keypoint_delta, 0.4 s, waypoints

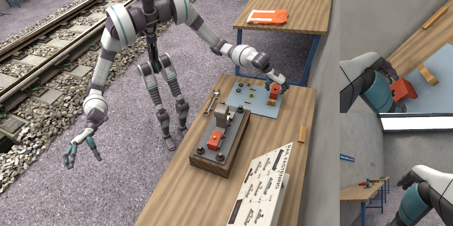R -562 838 556, 15 60 -79, -61 -57 -55, 119, tips 21 -14 152, 30 130 154, 6 130 155. L 533 1043 1110, 9 98 16, -87 0 50, 63, tips 21 -16 153, 30 -100 155, 6 -100 155. Base. Camera 1112, -12 71 69, 99 17 0

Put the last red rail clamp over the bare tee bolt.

R500500500t500500500i500500500m500500500 L501504501504500496496499501t500498500i500502500m500502500 B500500500
